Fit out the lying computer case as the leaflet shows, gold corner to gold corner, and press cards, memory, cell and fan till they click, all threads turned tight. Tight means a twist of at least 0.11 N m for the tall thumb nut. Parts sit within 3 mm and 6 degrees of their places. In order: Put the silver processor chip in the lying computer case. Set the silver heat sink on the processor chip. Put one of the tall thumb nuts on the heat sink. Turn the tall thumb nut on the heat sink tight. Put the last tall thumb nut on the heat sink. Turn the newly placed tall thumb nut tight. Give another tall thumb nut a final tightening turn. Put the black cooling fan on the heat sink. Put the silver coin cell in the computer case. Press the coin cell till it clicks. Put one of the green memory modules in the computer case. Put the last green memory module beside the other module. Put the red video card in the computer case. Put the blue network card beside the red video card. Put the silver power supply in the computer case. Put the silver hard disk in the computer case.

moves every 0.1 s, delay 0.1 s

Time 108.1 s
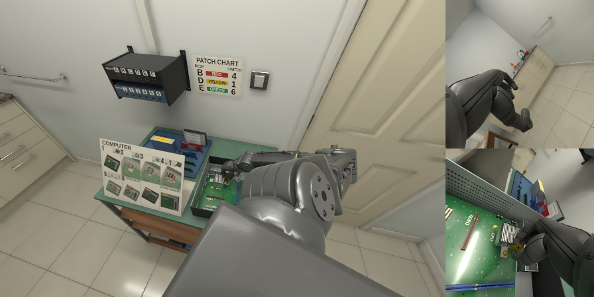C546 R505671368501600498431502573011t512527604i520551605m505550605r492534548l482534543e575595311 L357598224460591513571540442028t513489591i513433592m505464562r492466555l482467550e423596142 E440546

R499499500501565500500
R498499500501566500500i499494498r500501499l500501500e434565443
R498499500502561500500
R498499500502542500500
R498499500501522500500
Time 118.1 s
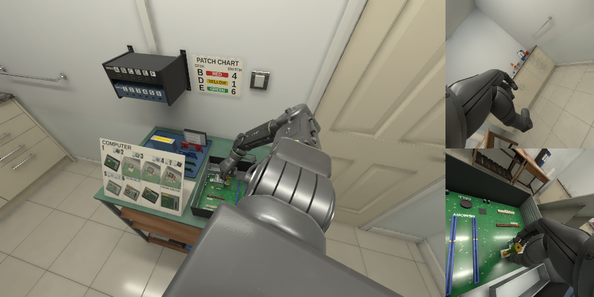C546 R505671368501600500417501444021t512522604i520556605m505556605r492533555l482533550e553572345 L358598224460591513571540442028t513489591i513433592m505464562r492466555l482467550e423596142 E440546

R500499499500501501500t500503500i500497500m500497500
R500499499500502501500t500505500i500496500m500495500
R501499499500503500500i500495500
R501499499500506500500t500504500i500495500m500495500
R500499499500524500500t500499500i500495500m501500500
R499499499501542501500t501504499i500499499m500498499
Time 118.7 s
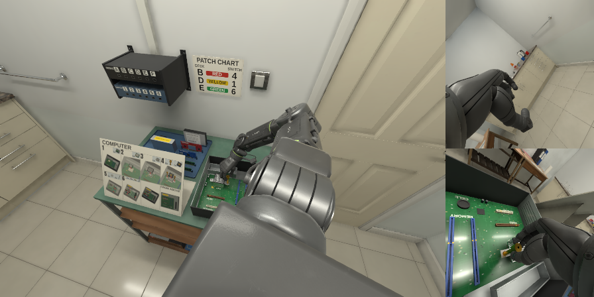C546 R505671368500600500412500453014t512525605i520551606m505551606r492533555l482533550e554571345 L358598224460591513571540442028t513489591i513433592m505464562r492466555l482467550e423596142 E440546

R501499499501548500500t501510497i499498499m500497498r500501498l500500499
R502499499500544500500t502515495i499497498m499495497r500500497l500500498
R501499499500538500500t503514496m500496498
R500500499500534500500i499495498m500495498r500500498l500500498e509495496
R499500498500531499500r500500498l500500498
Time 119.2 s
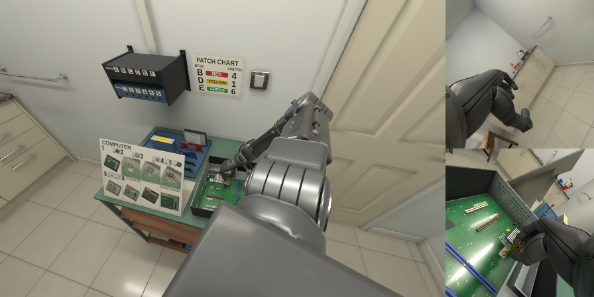C546 R505671368500600500401500515011t511527604i520551605m505549604r492533552l482533547e557563344 L357597224460591513571540442028t513489591i513433592m505464562r492466555l482467550e423596142 E440546

R499500497500528500500m500496499r500500498
R501499498500526500500i499496499r500500498l500501498
R502498499500526500500
R501498500501531500500t507513497i500498500r500500498l500501498
R501499499501543500500
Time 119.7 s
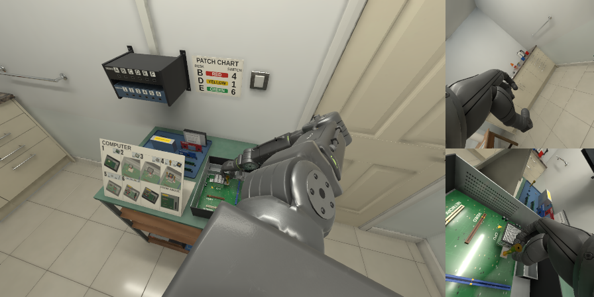C546 R505671368502600499416502554011t510527604i520550605m506550605r492533550l482534545e572577329 L357598224460591513571540442028t513489591i513433592m505464562r492466555l482467550e423596142 E440546

R500499499501554501500
R500499499501561501500t505513496i499496499m499495498r500501499l500501499e477593412
R499499500501564500500
R499499500501565499500t503511496i499494497l500500499
R498499500501558499500e441550464
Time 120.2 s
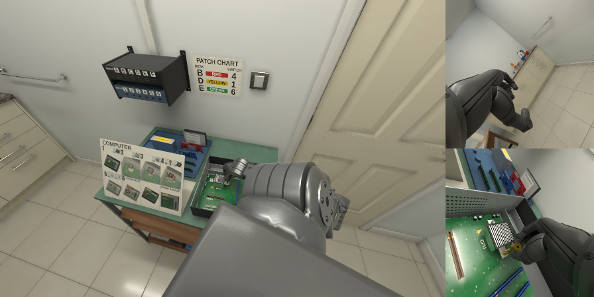C546 R506671369500600498486502599011t513527604i520551605m505550605r492534548l482535543e564613296 L357598224460591514571540442028t513489591i513433592m505464562r492466555l482467550e423596143 E440546

R498499500502538500500i499494498r499501499
R499499500502518500500
hold
hold
hold
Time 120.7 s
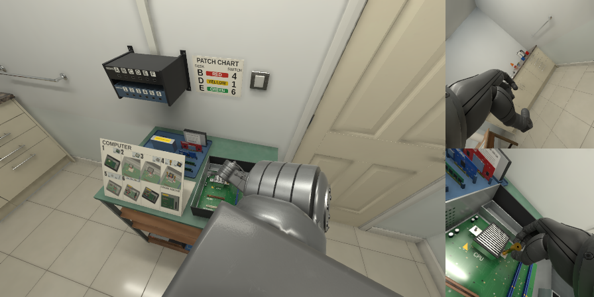C546 R505671368500600499519501598011t512528604i520551605m505550605r491535547l482535543e554620291 L357598224460591514571540442028t513489591i513433592m505464562r492466555l482467550e423596143 E440546

R499499500500499500500t502507498i499496499m500497499r500501500
R499499500500495500500t500501500i500499500m500499500r500501500
R499499501500477500500t500499500i500501500m500501500r500499500
R500500500500456500500t500499500i500502500m500501500r500499500
R500500500500441500500t501499500i500503500m500502500e557448539
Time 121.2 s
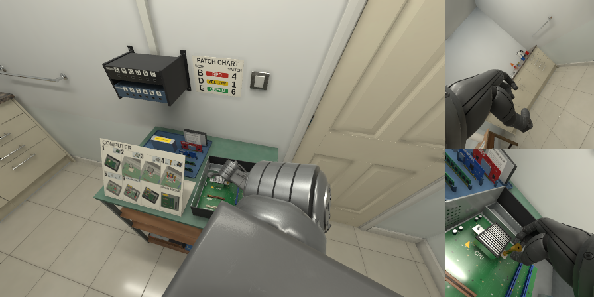C546 R505671369501600499496501600014t512525605i520552605m505552605r491535547l482535543e561616294 L358598224460591514571540442028t513489591i513433592m505464562r492466555l482467550e423596143 E440546

R501500499500436501500t501498500i500503500m500502500
R501499499500435501500m500502500
R502499499500437501500
R501499500500450501500i500501500m500502500r500500502l500500501
R501499501500464501500r500499505l501498505
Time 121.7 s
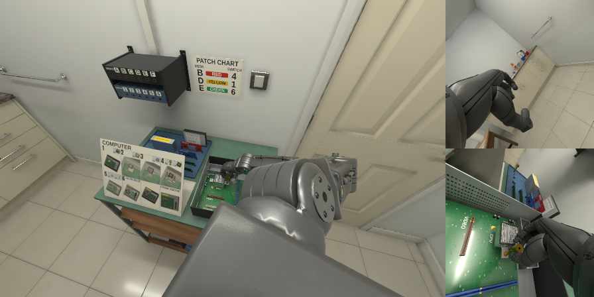C546 R505672368501600500418501557019t513523605i520555605m505555605r491535548l481535543e574583324 L357598224460591514571540442028t513489591i513433592m505464562r492466555l482467550e423596142 E440546

R499500500499474501500t500499500r500499504l500499504
R500499500500477500500m501501500l501498503
R503497502501478500500r500500502l501499502
R505495503501477500500
R504496500500472500500r500500502l500500501
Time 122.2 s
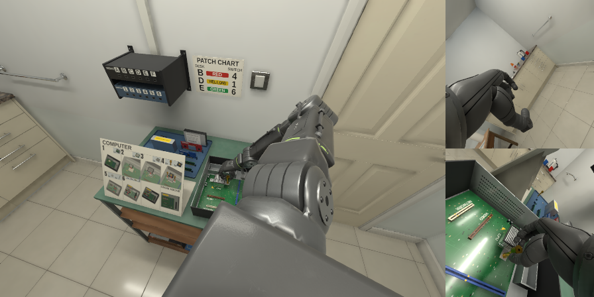C546 R505671369500600501403500524022t513521605i520556605m506556605r492534553l482532548e558563344 L358598224460591513571540442028t513489591i513433592m505464562r492466555l482467550e423596142 E440546

R503498498499466499500t499502500l500500501
R502500497499462499500r500500501
R502501497499455499500
R502501498500447499500
R502500498500456498500r500500501l500500501
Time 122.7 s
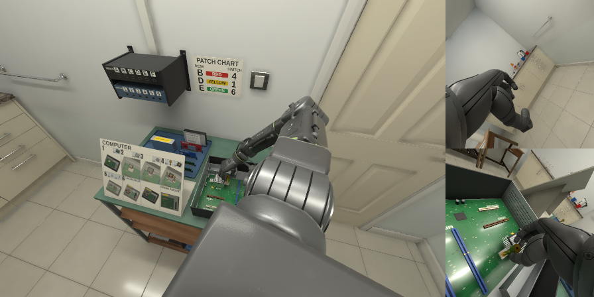C546 R505671368499600500407499464021t512523605i520556605m506556605r492534554l482532549e554569345 L358598224460591514571540442028t513489591i513433592m505464562r492466555l482467550e423596142 E440546

R502500499
R501499499500491499500
hold
hold
R500499499500501501500t500503500i500498500m500498500
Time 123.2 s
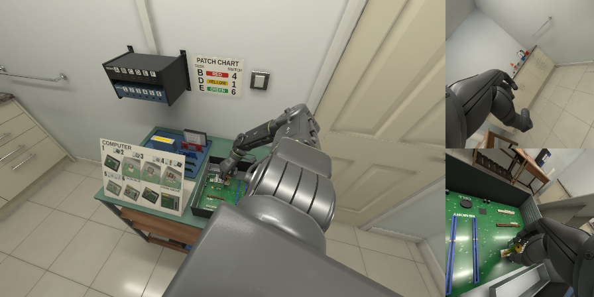C546 R505671368501600500417501444021t512523605i520556605m506556605r492534555l482532550e552572345 L358598224460591514571540442028t513489591i513433592m505464562r492466555l482467550e423596142 E440546

R500500499500503501500t500506500i500495500m500495500
Rm500495500
R500499499500507500500t500501500i500495500m500494500
R500499499500524500500t500503499i499499500m500499500
R499499499501542500500t501508498i499498499m500498499
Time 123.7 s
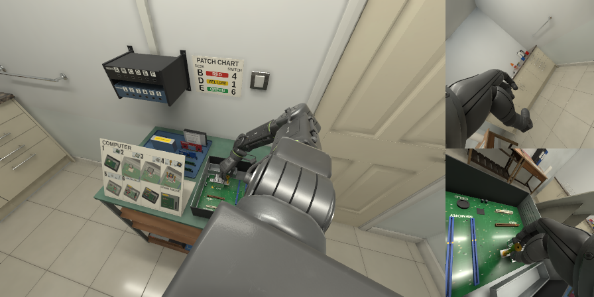C546 R505671368500600500412500453014t512525605i520551606m506551606r492534555l482532550e553571345 L358598224460591513571540442028t513489591i513433592m505464562r492466555l482467550e423596142 E440546

R501499499500548500500t502514496i499496498m499497498r500500498l501501498
R501499498500544500500t502516495i499495498m499495497
R500499499500539500500r500500497l501500498
R499499498500535500500t504513496l500500498
R499500498500531500500m500497499r500500498l500500498e517504490
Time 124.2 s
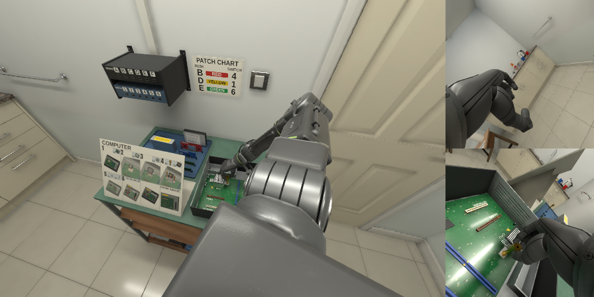C546 R505671369500600500401500516010t510527605i520551605m505548604r492534552l483533547e557563345 L357598224460591513571540442028t513489591i513433592m505464562r492466555l482467550e423596142 E440546

R499500497500528500500m500499500r500500498l500500498
R500499498500527500500r500500498l500500498e549543454
R503497499500527500500t508516496i500499500r500500498
R502497499501532500500
R500498499501544500500t508514496i499496499m500497499r500501498l500501498e520592407
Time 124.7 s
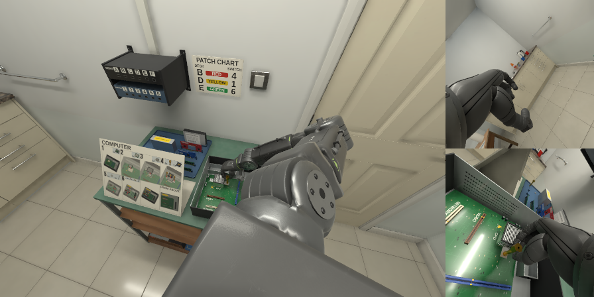C546 R505671368501600498416502554010t509528604i520551605m505550605r492533549l482533545e573579327 L357597224460591513571540442028t513489591i513433592m505464562r492466555l482467550e422596142 E440546

R499498500501555500500
R499498500501562500500
R499499500502565500500
R499499500502566500500i499493498r500501499l500501500
R498499499501556500500e438546465
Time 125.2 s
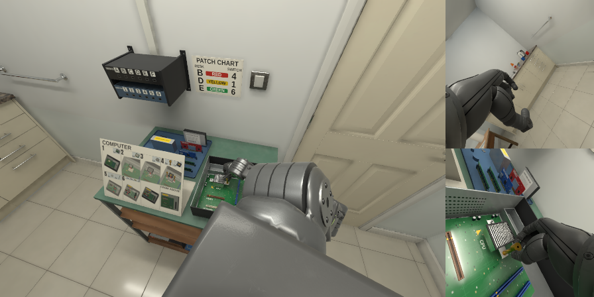C546 R506671369500600498488502599011t511528605i520552605m505549605r492535548l482534543e561616293 L357598224460591513571540442028t513489591i513433592m505464562r492466555l482467550e423596143 E440546

R498498499501536500500
R498499500
hold
hold
hold
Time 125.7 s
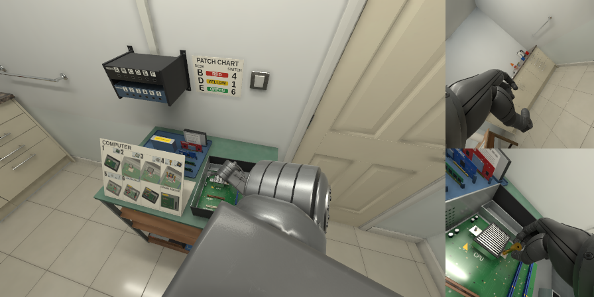C546 R505671368500600499520501598010t512528604i520552606m505550605r492535547l482535543e551622288 L357598224460591514571540442028t513489591i513433592m505464562r492466555l482467550e423596143 E440546

R498499501500499500500t503507498i499496499m500498499
R498499501500494500500t500501500i500499500m500499500
R499499501500476500500t500499500i500501500m500501500
R499499500501456500500t500499500i500502500m500502500e548468522
R500499500501441500500t501498500i500503500m500503500
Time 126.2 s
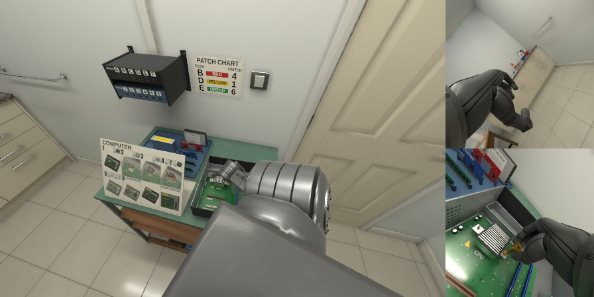C546 R505671368501600499496501600014t511525605i520553606m504552605r492535547l482535543e558618291 L358598224460591514571540442028t513489591i513433592m505464562r492466555l482467550e423596143 E440546

R501499499500436501500t501498500i500503500m500502500
R501499499500435501500t501497500i500503500m500504500
R501499499499437501500m500502500r500500501l500500501
R501499500500450501500i500501500l500500502
R501499501500464501500r500499505l501498504
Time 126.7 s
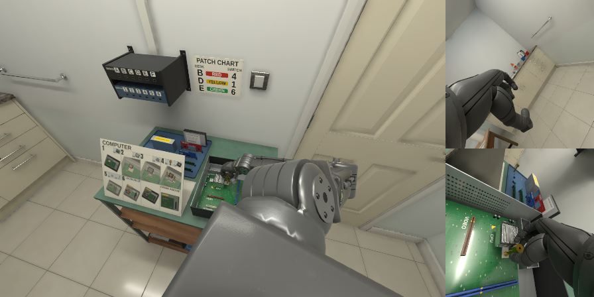C546 R505672368501600499418502557021t512522605i520557606m504555605r492535548l481535544e574585322 L357598224460591514571540442028t513489591i513433592m505464562r492466555l482467550e423596142 E440546

R499500501500475501500i500499500m501501500r500499504l500499503
R499499501500479501500l501498503e449443559
R502497502501480500500r500500502l501499502
R504496502500479500500l501499502
R504496500500475500500t500502499r500500502
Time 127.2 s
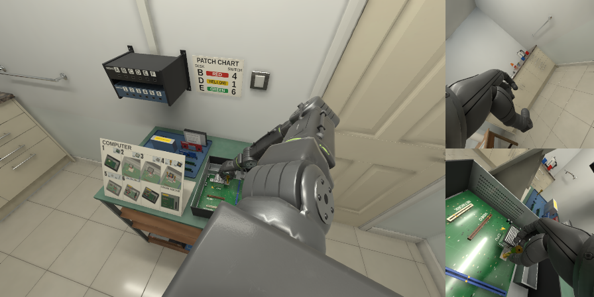C546 R505671368500600501403500526023t513521605i520556606m505556605r492534553l483533548e559564344 L358598224460591513571540442028t513489591i513433592m505464562r492466555l482467550e423596142 E440546

R503498498499470500500l500500501
R503500496499466499500r500500502
R502501497499461499500
R501500498500452499500
R502500498500450499500
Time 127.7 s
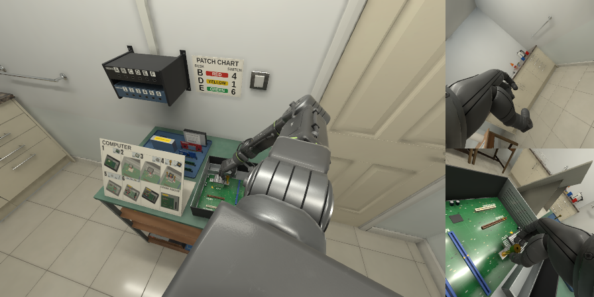C546 R505671368500600500404500473021t513523604i520556606m505556605r492534555l482533549e555568345 L358598224460591514571540442028t513489591i513433592m505464562r492466555l482467550e423596142 E440546

R502500499500464499500
R502500499500482499500
hold
Rl500500501
hold
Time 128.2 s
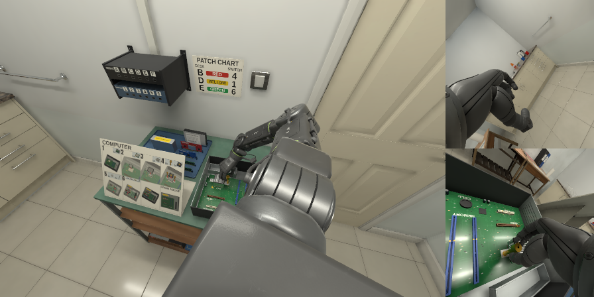C546 R505671368501600500417501444021t513523604i520556606m505556605r492534555l482533550e552572345 L358598224460591513571540442028t513489591i513433592m505464562r492466555l482467550e423596142 E440546

Rt500503500i500495499m500496500
R500499499500501500500t500504500i500493499m500495500
R500499499500502500500i500494500m500495500
R500499499500503500500t500501500i500496500m500495500
R500499499501509500500t500499500i500501500m500495500
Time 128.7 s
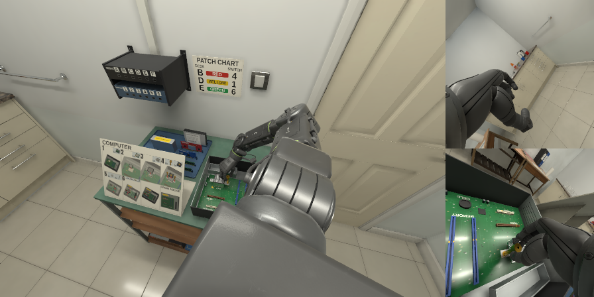C546 R505671368501600500416501446013t513525604i520551606m506551605r492534555l482533550e553572345 L358598224460591513571540442028t513489591i513433592m505464562r492466555l482467550e423596142 E440546

R500499499501528500500t500502499i500498499m500499499
R500499499500544501500t500507499i499496499m500499499r500500499l500500499
R501499499500548501500t501511497i499494498m500498498r500500497l501500498
R502499499500543500500t502512497m499496498
R501500499500538500500t504512496l501500498
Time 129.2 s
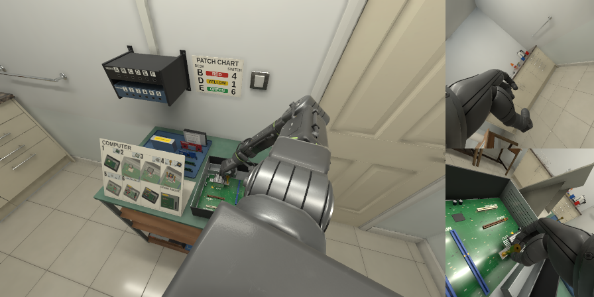C546 R505671368500600500400500496011t511526604i520550605m505549604r492534553l483533549e556565345 L358598224460591513571540442028t513489591i513433592m505464562r492466555l482467550e423596142 E440546

R500500499500534500500i499494498r499500498l500500498e511497495
R499501497500531500500t504512497r499500498l500500498
R500500497500528499500r500500498l500500498
R502499498500527500500i499496499m500499500r500500498l500500498
R502498499500527500500e545551445
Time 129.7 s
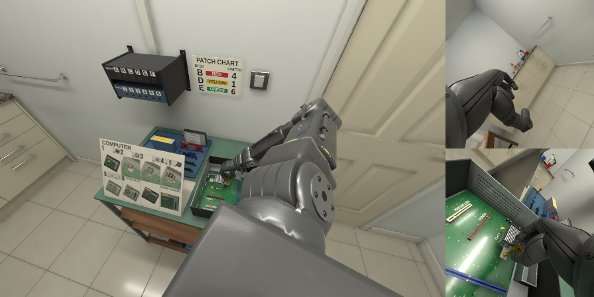C546 R504671368501600499409501541011t510525604i520548605m505549604r492534550l482533546e565569338 L357598224460591513571540442028t513489591i513433592m505464562r492466555l482467550e423596142 E440546

R501498499501535501500t506513496m500497499r500500498l500501498
R501499500501546500500
R501499500501556500500e494597405
R501499500501563500500i499494498m500495498r500501499l500501499
R500499500501565500500e449575434
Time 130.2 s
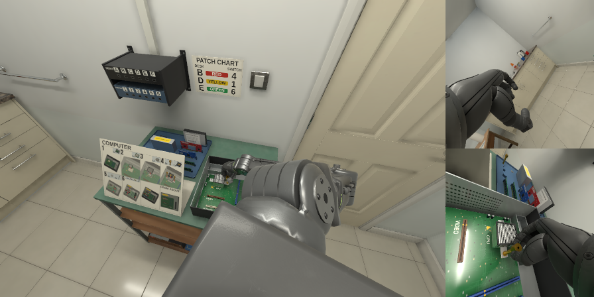C546 R505671368501600498454502589011t513527604i521550606m505550605r492534548l482534544e571604304 L357598224460591513571540442028t513489591i513433592m505464562r492466555l482467550e423596143 E440546

R499500500501566500500
R499499499501552500500
R499499499501531499500t502510497i498493497r500501499l500501500
R499499499501513499500
hold
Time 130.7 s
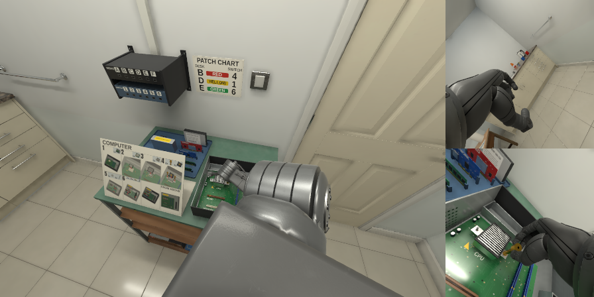C546 R506671368500600498519501598010t513527604i521550605m504550605r492535547l482535543e553621290 L358598224460591513571540442028t513489591i513433592m505464562r492466555l482467550e423596142 E440546

hold
Ri498493498
R500499499500498500500t501505499i499497499m500498499
R500499500500494500500t500499500i501500500m500501500
R500500500500476500500i500501500e528483511
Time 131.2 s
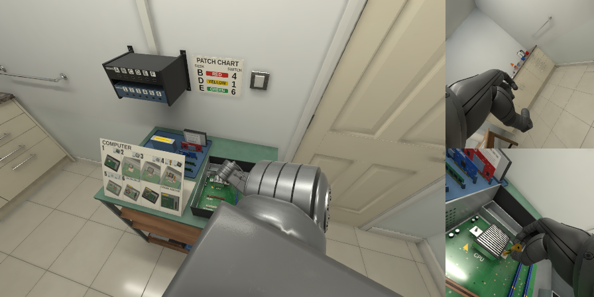C546 R505671368500600499517501598012t513526604i521551605m504551605r492536547l482535543e553621290 L357598224460591514571540442028t513489591i513433592m505464562r492466555l482467550e423596143 E440546

R500500500500456500500t500498500i500501500m500501500
R501500499500442501500t500498500i500503500m500502500
R502499499500436501500t500498500i500503500m500502500e555432556
R502499499500435501500
R501499499500437501500t501500500
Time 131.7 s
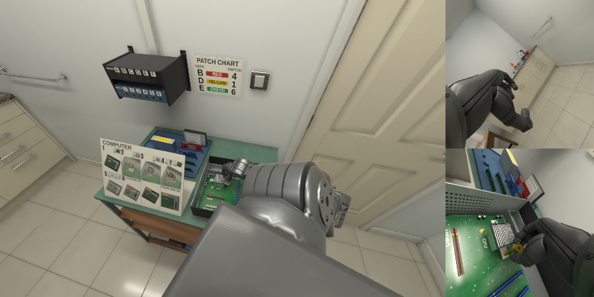C546 R505672368501600500442501581018t513523604i521554605m504554605r492536547l482535543e573599308 L357598224460591514571540442028t513489591i513433592m505464562r492466555l482467550e423596143 E440546

R501499500499450501500t501500500i500502500m500502500r500500503l501498502
R500499501499464501500t500499500r500499503l500499502
R499499501500474501500t499500500m501501500
R500499501501477501500t499499500i499501500m501501500r500500502l500499504
R502497501501478500500r500500502
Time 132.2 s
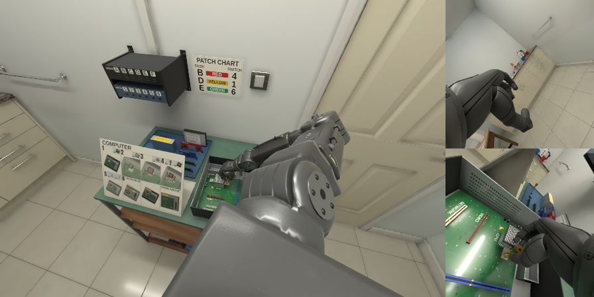C546 R504672367500600500407500536021t513522604i520556605m505556605r492535550l482534546e563568340 L357598224460591513571540442028t513489591i513433592m505464562r492466555l482467550e423596142 E440546

R505495502500476500500
R504496500499471500500t499502500r500500502
R503498498499466499500
R502500497499461499500t500502500r500500502
R501500498500453499500
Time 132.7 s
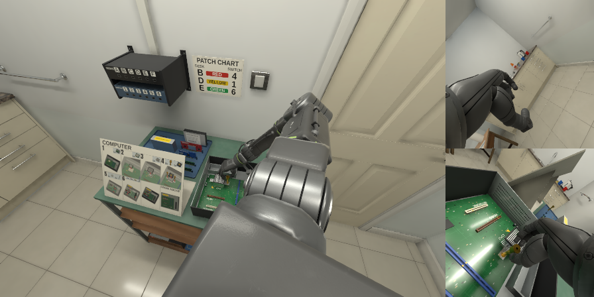C546 R505671368499600500400500492021t513523604i520556605m505556605r492535553l482533549e556565345 L358598224460591514571540442028t513489591i513433592m505464562r492466555l482467550e423596142 E440546

R502500498500447499500r500499501l500500501
R502500499500458498500
R502500499500476499500t500499500r500499501
hold
hold
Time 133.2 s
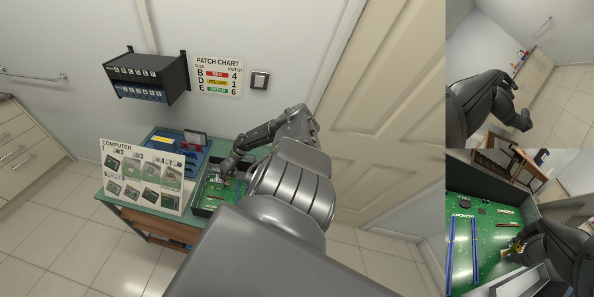C546 R505671368501600500417501444021t513522604i520556605m505556605r492534555l482533549e552572345 L358598224460591513571540442028t513489591i513433592m505464562r492466555l482467550e423596142 E440546

hold
R500499499501501500500t500502500i500498500m500498500l501500501
R500500499500503500500t500505500i500495500m500495500
R500500499500503500500i500495500m500495500
R500499499500507500500t500504500i500495500m500495500
